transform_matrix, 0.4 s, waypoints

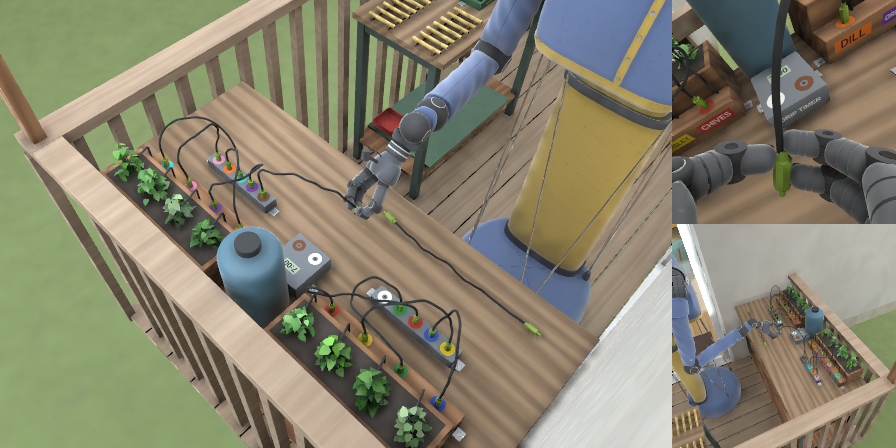R 686 -279 949, 76 -4 -65, -39 -83 -41, 6, tips 0 -17 158, 15 7 159, -15 15 159. Base. Camera 1377 341 2195, -41 -41 -81, -70 71 0
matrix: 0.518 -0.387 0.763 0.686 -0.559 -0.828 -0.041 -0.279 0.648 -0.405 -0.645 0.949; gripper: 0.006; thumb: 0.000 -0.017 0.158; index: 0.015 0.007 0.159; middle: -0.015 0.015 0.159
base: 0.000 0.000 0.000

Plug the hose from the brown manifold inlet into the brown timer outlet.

matrix: 0.322 -0.160 0.933 0.714 -0.239 -0.967 -0.083 -0.325 0.916 -0.196 -0.350 0.962; gripper: 0.000; thumb: 0.000 0.005 0.143; index: 0.015 -0.012 0.147; middle: -0.015 -0.002 0.149
